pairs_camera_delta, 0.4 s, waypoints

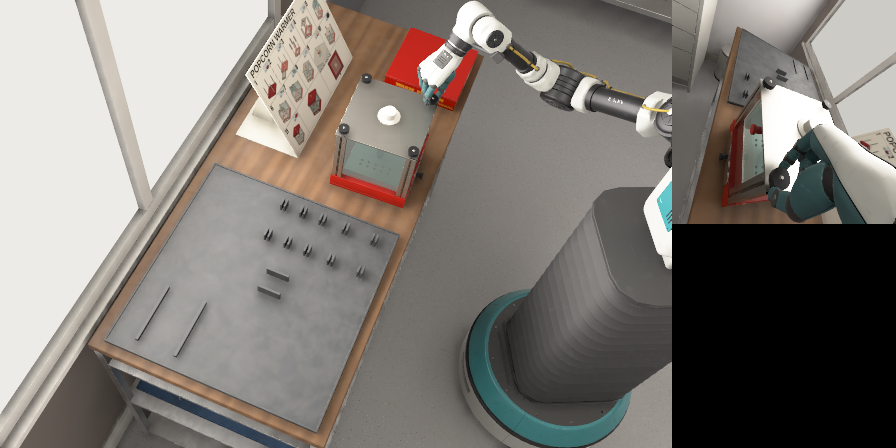R 249 -322 1790, -8 51 86, -76 53 -38, 12, tips 15 28 124, 15 65 125, 7 45 63, -10 42 57, -22 42 51. Base. Camera 1583, 8 -51 -86

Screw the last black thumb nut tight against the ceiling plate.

position x=+0 y=+0 z=+0 grip=+1 thumb thumb_x=-15 thumb_y=+1 thumb_z=+0 index index_x=+14 index_y=-1 index_z=+0 middle middle_x=+0 middle_y=+0 middle_z=+4 ring ring_x=+0 ring_y=-1 ring_z=+3 little little_x=+1 little_y=-1 little_z=+3 | base forward=+0 left=+0 turn_left=+0.0
